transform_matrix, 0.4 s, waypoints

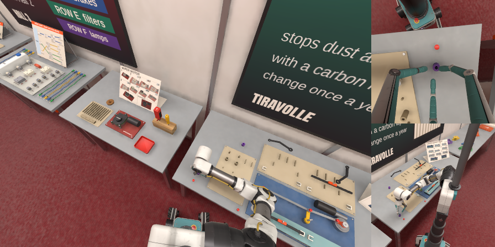R 417 -48 42, 0 -1 -100, 83 56 -1, 36, tips 0 -24 200, 21 12 200, -21 12 200. Base. Camera 47 4 1180, 55 7 -83, 13 -99 0
matrix: -0.560 0.829 -0.002 0.417 0.829 0.560 -0.007 -0.048 -0.005 -0.006 -1.000 0.042; gripper: 0.036; thumb: 0.000 -0.024 0.200; index: 0.021 0.012 0.200; middle: -0.021 0.012 0.200
base: 0.000 0.000 0.000

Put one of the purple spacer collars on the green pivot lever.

matrix: -0.574 0.819 0.001 0.415 0.819 0.574 -0.005 -0.036 -0.005 -0.002 -1.000 0.009; thumb: 0.000 -0.025 0.200; index: 0.022 0.012 0.200
